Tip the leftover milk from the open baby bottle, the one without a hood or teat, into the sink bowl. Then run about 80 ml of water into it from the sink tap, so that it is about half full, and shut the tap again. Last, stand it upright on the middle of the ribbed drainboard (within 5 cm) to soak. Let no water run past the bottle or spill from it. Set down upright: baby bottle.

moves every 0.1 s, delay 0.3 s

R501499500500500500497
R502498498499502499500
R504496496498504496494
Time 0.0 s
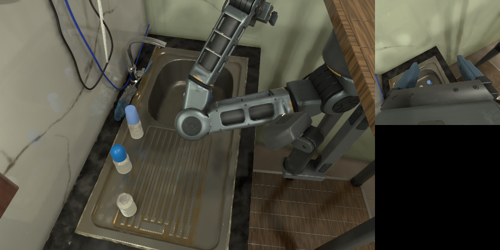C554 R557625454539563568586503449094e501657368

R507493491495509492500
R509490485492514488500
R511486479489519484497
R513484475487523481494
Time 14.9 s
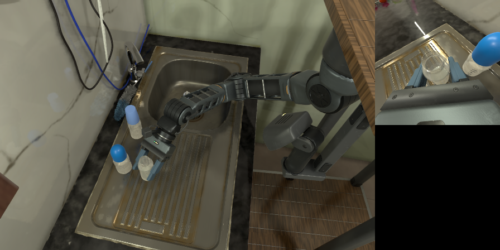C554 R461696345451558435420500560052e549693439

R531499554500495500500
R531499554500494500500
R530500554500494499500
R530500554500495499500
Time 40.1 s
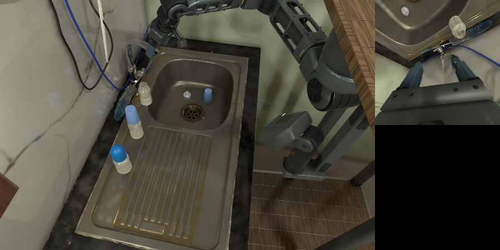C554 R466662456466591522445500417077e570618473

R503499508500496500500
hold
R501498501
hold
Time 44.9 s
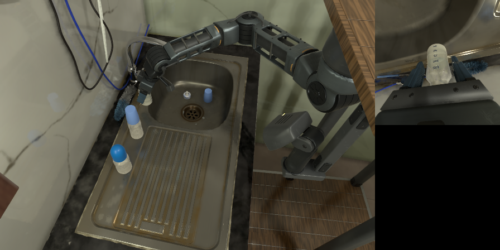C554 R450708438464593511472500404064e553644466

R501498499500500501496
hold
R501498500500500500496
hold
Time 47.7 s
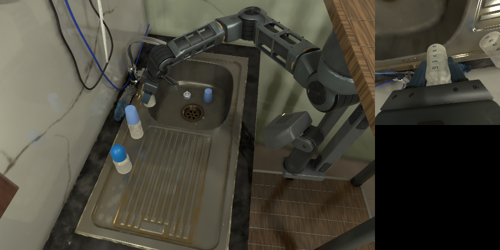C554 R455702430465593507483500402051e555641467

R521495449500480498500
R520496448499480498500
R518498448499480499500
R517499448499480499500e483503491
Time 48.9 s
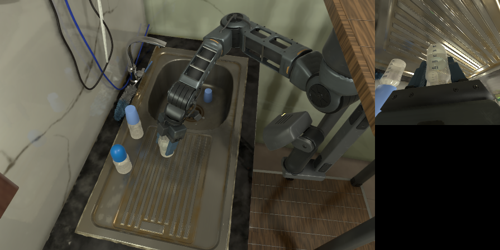C554 R477700367473594478561500421051e539641458

R507507478499494501500
R505506485499496501500
R503504491
R502502496
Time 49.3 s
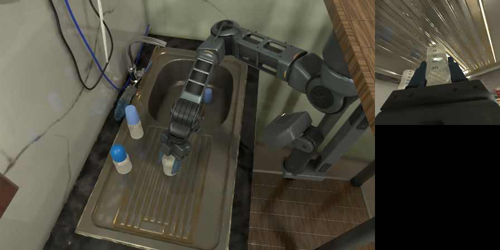C554 R481704352475593473573500432051e531644451

hold
hold
R501498500
hold
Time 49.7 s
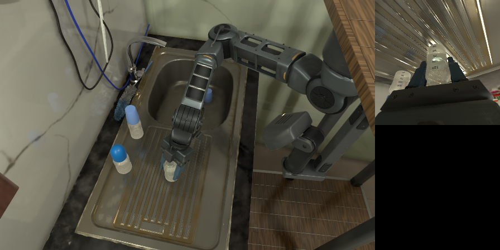C554 R482706348475593472575500434051e529646449

hold
hold
hold
hold
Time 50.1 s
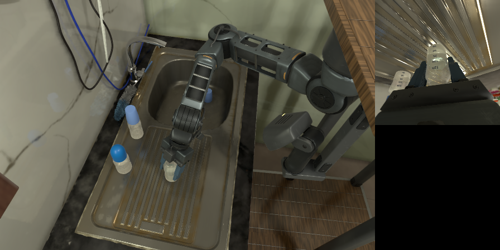C554 R482706348475593472575500434051e529646449

R501499501
Re501503500
R501498500
hold
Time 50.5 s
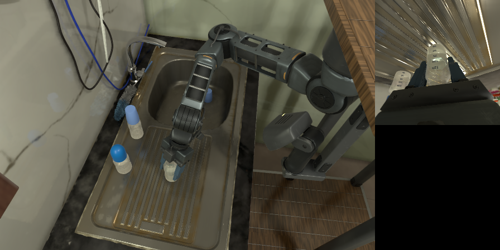C554 R482706348475593472575500434051e529646449

R500498500
R500500500
R501502500
R501503500
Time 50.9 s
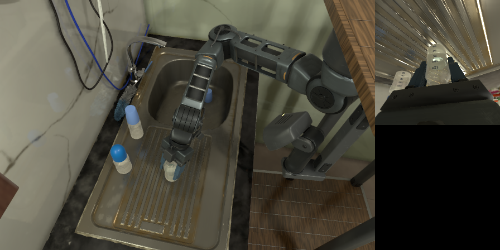C554 R482706349475593472575500434051e529646449

R501498500
hold
hold
hold
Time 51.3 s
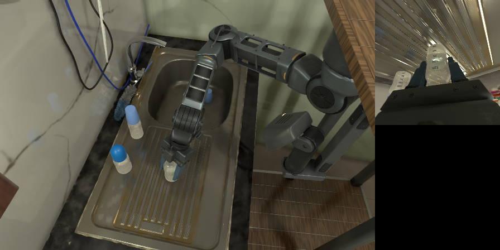C554 R482707349475592471575500434051e529647449

hold
hold
R501498500500500500519
hold
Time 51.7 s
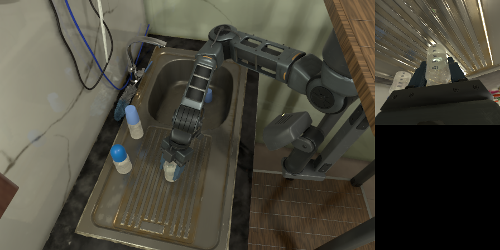C554 R481707349475593472575500434051e529647449

hold
hold
hold
hold
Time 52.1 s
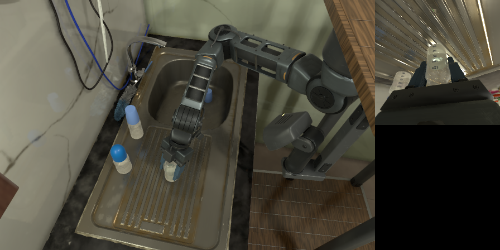C554 R482707349475593472575500434051e529647449

R501498500500500500507
R502494501
R504488503500500500508
R507477506
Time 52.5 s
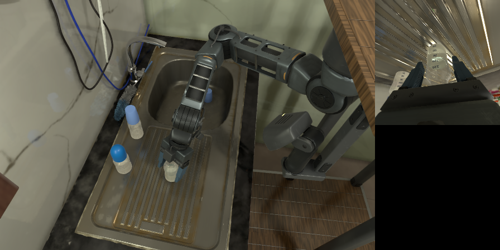C554 R482707349475593472575500434074e529647449

R510468509500500500503
R512458512
R514453513e512473512
R513455512
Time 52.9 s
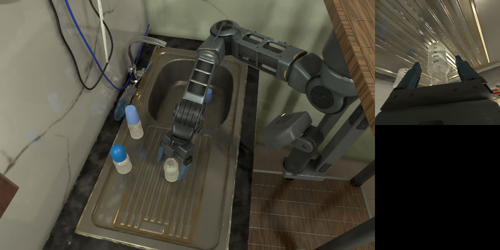C554 R483702350475593472575500434085e530643450

R511463510
R508473507
R505483505
R503491502
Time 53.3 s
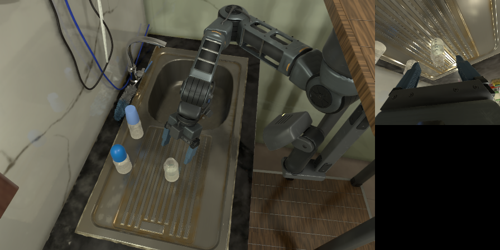C554 R488683356475593472575500434088e535632455

hold
hold
hold
hold
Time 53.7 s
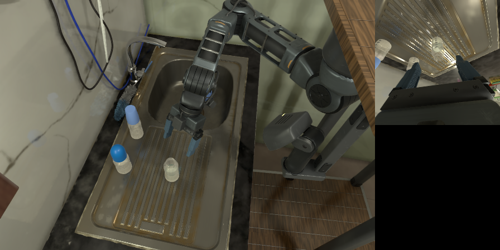C554 R490677358475593472575500434088e538627457

hold
hold
hold
hold
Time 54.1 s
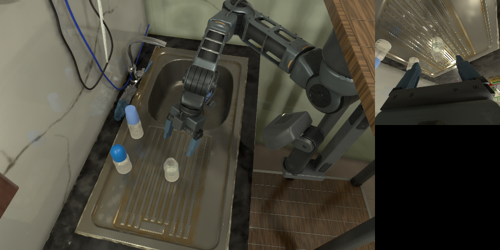C554 R490677358475593472575500434088e538627457

hold
hold
hold
hold
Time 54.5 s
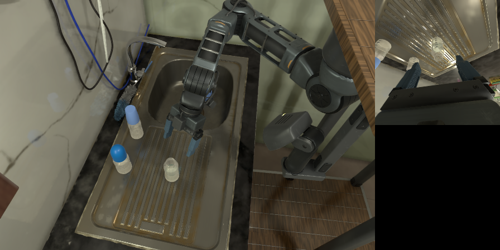C554 R490677358475593472575500434088e538627457

hold
hold
hold
hold
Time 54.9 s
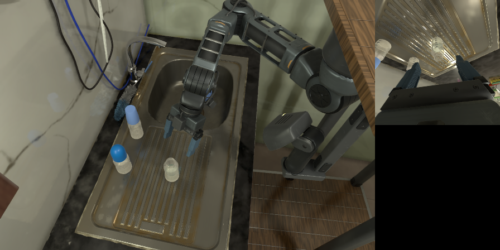C554 R490677358475593472575500434088e538627457

hold
hold
hold
hold
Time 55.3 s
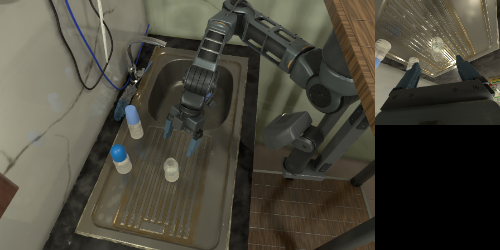C554 R490677358475593472575500434088e538627457

done
